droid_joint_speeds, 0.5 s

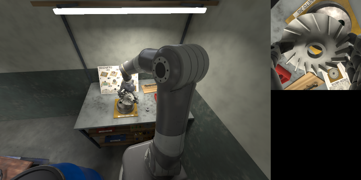R joints 13 14 24 113 -24 64 -45, 523 64 162, 1 0 -100, 75 66 0, 140, tips 0 -84 176, 30 73 178, 0 79 179, -30 73 178. Torso joints 630. Camera 19 137 752, 69 -18 -70, -25 -97 0

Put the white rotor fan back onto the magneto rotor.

[-0.15, 0.22, 0.01, -0.06, -0.08, -0.16, 0.21, 0.18, 0.000, 0.000, 0.000, 0.000, 0.000, 0.000, 0.000, 0.000, 0.000, 0.000, 0.000, 0.000, 0.000]
